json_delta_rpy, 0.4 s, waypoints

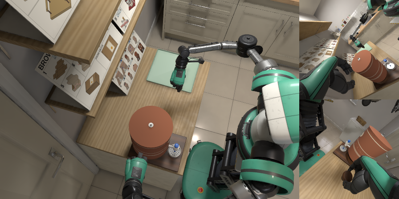R 427 -248 239, -2 -1 -100, -5 100 -1, 18, tips 15 24 124, 14 69 125, 7 45 63, -10 43 56, -22 42 51. L 485 298 520, 19 -25 -95, -4 97 -26, 24, tips 15 -27 124, 23 -67 125, 6 -66 125, -10 -40 66, -22 -40 59. Base. Camera 382 484 1556, 13 -42 -90, -96 -29 0

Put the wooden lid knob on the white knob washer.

{"right": {"position": {"x": 29.4, "y": 118.7, "z": 93.3}, "rotation": {"roll": 0.1, "pitch": -0.3, "yaw": 11.8}, "grip": 0.04, "thumb": {"thumb_x": 1.5, "thumb_y": 20.0, "thumb_z": -5.1}, "index": {"index_x": 3.6, "index_y": -19.6, "index_z": -5.3}, "middle": {"middle_x": 0.0, "middle_y": 0.0, "middle_z": -0.1}, "ring": {"ring_x": -0.1, "ring_y": 0.4, "ring_z": -0.2}, "little": {"little_x": 0.7, "little_y": -0.9, "little_z": 0.6}}, "left": {"position": {"x": 0.1, "y": 0.3, "z": -0.1}, "thumb": {"thumb_x": 0.2, "thumb_y": -0.7, "thumb_z": 0.0}, "index": {"index_x": 0.0, "index_y": 0.1, "index_z": 0.0}, "middle": {"middle_x": 0.0, "middle_y": 0.1, "middle_z": 0.0}, "ring": {"ring_x": 0.0, "ring_y": -0.1, "ring_z": 0.1}, "little": {"little_x": 0.7, "little_y": 0.0, "little_z": -0.5}}, "base": {"forward": 0.0, "left": -0.1, "turn_left": 0.0}}
